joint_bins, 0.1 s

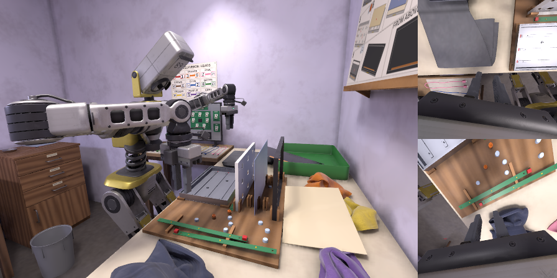R joints 129 81 -124 128 -82 90 157, 324 -322 163, 0 0 -100, 93 -36 0, 26. L joints 128 78 -109 121 106 -102 22, 335 332 234, 0 0 -100, -36 -93 0, 26. Torso joints 361. Base. Camera 550 -805 401, -28 94 -20, 96 28 -4

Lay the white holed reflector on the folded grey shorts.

128 128 128 128 128 128 128 61 126 125 128 130 126 131 130 42 128 128 128 128
